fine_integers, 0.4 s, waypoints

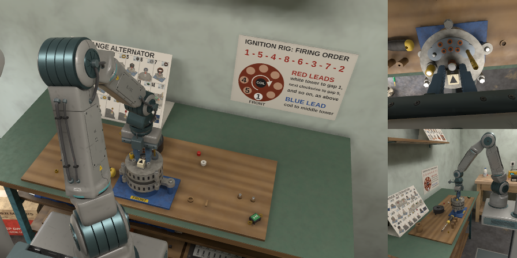R 406 30 167, 0 0 -100, 0 -100 0, 25. Base. Camera -416 -314 1087, 73 17 -67, 26 -96 4
40561,3039,16654,31415,11,-63,2481,0,0,0

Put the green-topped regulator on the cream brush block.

40567,2857,18277,31427,57,-29,2480,0,3,-2
